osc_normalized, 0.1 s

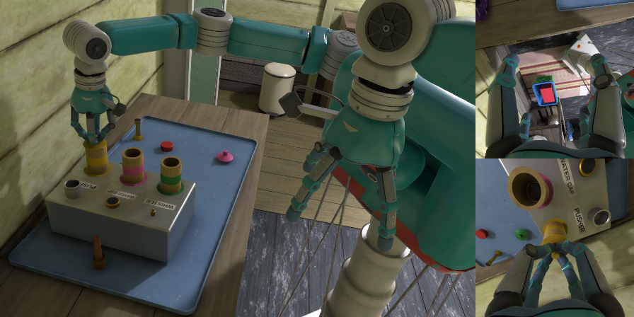R 607 -368 194, 2 -3 -100, 95 -31 2, 9, tips 0 -9 123, 11 0 123, 0 13 123, -11 0 124. L 391 154 383, -1 0 -100, 0 -100 0, 126, tips 0 73 123, 73 0 123, 0 -73 123, -73 0 123. Base. Camera 701 406 679, -42 -71 -57, -89 44 12

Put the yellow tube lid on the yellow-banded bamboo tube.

[0.000, 0.000, 0.000, 0.000, 0.000, 0.000, 1.00, -0.006, 0.000, -0.003, 0.007, 0.000, 0.001, 0.000, 0.000, 0.000, 0.001, 0.000, -0.006, 0.000, 0.000, 0.000, 0.000, 0.000, 0.000, -1.00, 0.000, 0.000, 0.000, 0.000, 0.000, 0.000, 0.000, 0.000, 0.000, 0.000, 0.000, 0.000, 0.000, 0.000, 0.000]
